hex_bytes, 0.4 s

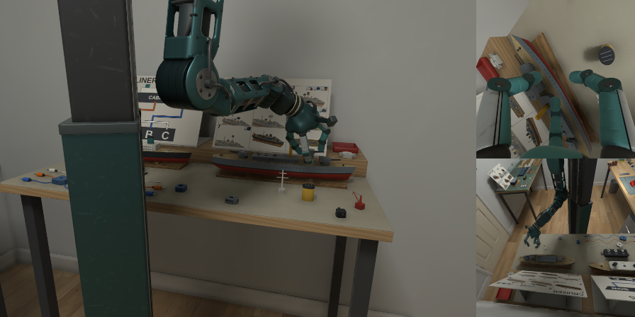R 212 203 852, 35 88 33, -89 42 -17, 50, tips 0 -33 152, 29 17 152, -29 17 152. Base. Camera 322, 1 26 97, 100 -2 0

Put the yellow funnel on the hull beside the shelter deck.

AD99A88503E1A81836A96800800800800800800800800800800800800
